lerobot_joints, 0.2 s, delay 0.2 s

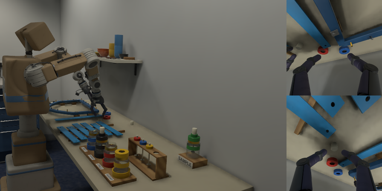R joints 113 -1 -128 89 -39 9 49, 453 -30 58, 21 21 -95, -71 71 0, 38, tips 0 -28 146, 0 27 146. L joints 114 23 -120 111 -49 -16 62, 482 138 101, 48 -20 -85, 38 93 0, 72, tips 0 44 146, 0 -44 147. Torso joints 485. Base. Camera -182 -1708 527, 50 85 -18, 87 -50 4
{"right_j1.pos": 113.4, "right_j2.pos": -1.1, "right_j3.pos": -128.1, "right_j4.pos": 89.3, "right_j5.pos": -39.4, "right_j6.pos": 9.4, "right_j7.pos": 48.9, "right_grip.pos": 30, "right_thumb_x.pos": 0.0, "right_thumb_y.pos": -27.7, "right_thumb_z.pos": 145.8, "right_index_x.pos": 0.0, "right_index_y.pos": 27.2, "right_index_z.pos": 146.3, "left_j1.pos": 113.8, "left_j2.pos": 23.2, "left_j3.pos": -120.1, "left_j4.pos": 111.0, "left_j5.pos": -49.2, "left_j6.pos": -16.5, "left_j7.pos": 62.4, "left_grip.pos": 57, "left_thumb_x.pos": 0.0, "left_thumb_y.pos": 44.3, "left_thumb_z.pos": 146.0, "left_index_x.pos": 0.0, "left_index_y.pos": -44.2, "left_index_z.pos": 146.5, "t1.pos": 485.4, "forward.pos": 0.0, "left.pos": 0.0, "turn_left.pos": 0.0}

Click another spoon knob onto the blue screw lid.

{"right_j1.pos": 107.8, "right_j2.pos": -2.5, "right_j3.pos": -127.3, "right_j4.pos": 84.2, "right_j5.pos": -40.7, "right_j6.pos": 7.6, "right_j7.pos": 45.6, "right_grip.pos": 30, "right_thumb_x.pos": 0.0, "right_thumb_y.pos": -27.6, "right_thumb_z.pos": 145.9, "right_index_x.pos": 0.0, "right_index_y.pos": 27.8, "right_index_z.pos": 146.3, "left_j1.pos": 113.8, "left_j2.pos": 23.1, "left_j3.pos": -120.1, "left_j4.pos": 110.9, "left_j5.pos": -49.2, "left_j6.pos": -16.5, "left_j7.pos": 62.4, "left_grip.pos": 57, "left_thumb_x.pos": 0.0, "left_thumb_y.pos": 44.2, "left_thumb_z.pos": 146.1, "left_index_x.pos": 0.0, "left_index_y.pos": -43.8, "left_index_z.pos": 146.5, "t1.pos": 485.7, "forward.pos": 0.0, "left.pos": 0.2, "turn_left.pos": 0.0}
